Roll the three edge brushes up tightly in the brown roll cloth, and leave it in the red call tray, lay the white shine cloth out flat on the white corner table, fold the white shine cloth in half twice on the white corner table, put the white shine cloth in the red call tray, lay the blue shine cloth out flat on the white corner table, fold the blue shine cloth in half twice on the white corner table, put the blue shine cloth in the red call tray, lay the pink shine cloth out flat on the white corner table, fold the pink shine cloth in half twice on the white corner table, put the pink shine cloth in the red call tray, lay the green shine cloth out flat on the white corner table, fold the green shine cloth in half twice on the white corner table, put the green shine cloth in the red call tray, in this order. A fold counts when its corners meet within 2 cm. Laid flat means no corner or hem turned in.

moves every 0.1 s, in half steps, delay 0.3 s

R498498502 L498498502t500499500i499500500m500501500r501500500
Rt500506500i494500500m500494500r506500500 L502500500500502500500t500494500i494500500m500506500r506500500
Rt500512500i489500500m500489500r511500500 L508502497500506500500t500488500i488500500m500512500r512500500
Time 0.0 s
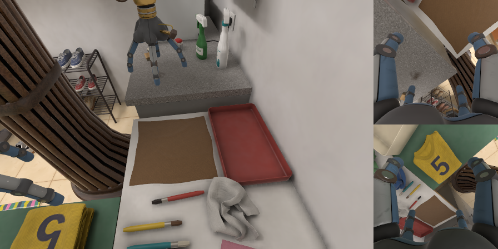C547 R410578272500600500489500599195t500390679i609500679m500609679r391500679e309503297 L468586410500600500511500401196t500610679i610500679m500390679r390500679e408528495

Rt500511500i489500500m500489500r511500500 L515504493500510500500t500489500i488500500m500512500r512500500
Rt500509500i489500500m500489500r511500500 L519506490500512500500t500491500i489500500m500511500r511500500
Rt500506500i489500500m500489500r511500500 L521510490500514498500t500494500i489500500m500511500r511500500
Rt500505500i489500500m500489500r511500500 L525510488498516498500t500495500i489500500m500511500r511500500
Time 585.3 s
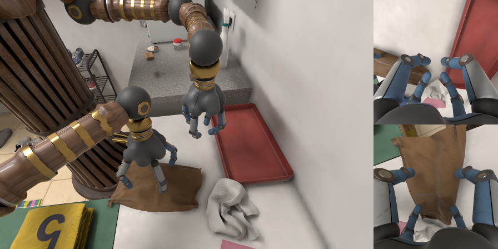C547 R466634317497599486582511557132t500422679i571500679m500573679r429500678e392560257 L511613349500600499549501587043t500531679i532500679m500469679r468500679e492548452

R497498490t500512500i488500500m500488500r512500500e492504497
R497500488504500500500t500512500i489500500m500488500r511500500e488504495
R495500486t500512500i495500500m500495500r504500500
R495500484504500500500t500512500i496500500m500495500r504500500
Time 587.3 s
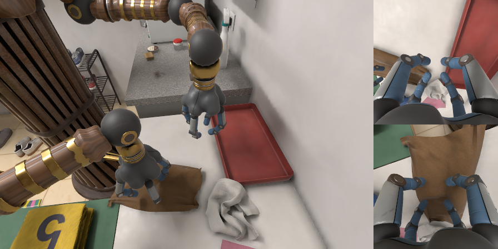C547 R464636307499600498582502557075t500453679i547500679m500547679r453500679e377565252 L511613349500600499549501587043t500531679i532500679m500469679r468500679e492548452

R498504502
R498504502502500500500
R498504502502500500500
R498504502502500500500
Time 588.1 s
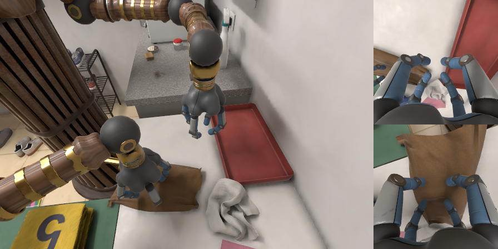C547 R464639307500600503582499557075t500453679i547500679m500547679r452500679e375569252 L511613349500600499549501587043t500531679i532500679m500469679r468500679e492548452

R500508504
R500508504502500500500
R498506504
R498506504
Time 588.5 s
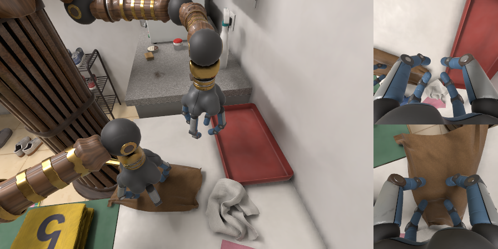C547 R464640307500600503582498557075t500453679i547500679m500547679r452500679e375570252 L511613349500600499549501587043t500531679i532500679m500469679r468500679e492548452

R500506504e504498500
hold
R498502504
hold
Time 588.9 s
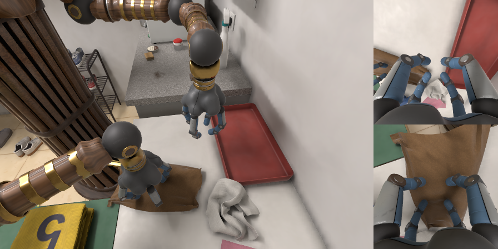C547 R464642308500600504582498557075t500453679i547500679m500547679r452500679e375570252 L511613349500600499549501587043t500531679i532500679m500469679r468500679e492548452

R498500502
hold
Rt500498500i502500500m500502500r497500500
R498500502502500498500
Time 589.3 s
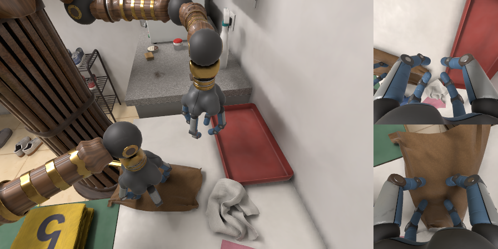C547 R464643308500600504582498557075t500453679i547500679m500547679r453500679e375570252 L511613349500600499549501587043t500531679i532500679m500469679r468500679e492548452

R498500502504500498500t500497500i503500500m500503500r495500500
R498500500t500496500i503500500m500503500r494500501
Rt500495500i504500500m500503500r494500501
R498500500t500493501i506500501m500504500r492500501
R498500498t500494501i506501501r491500501
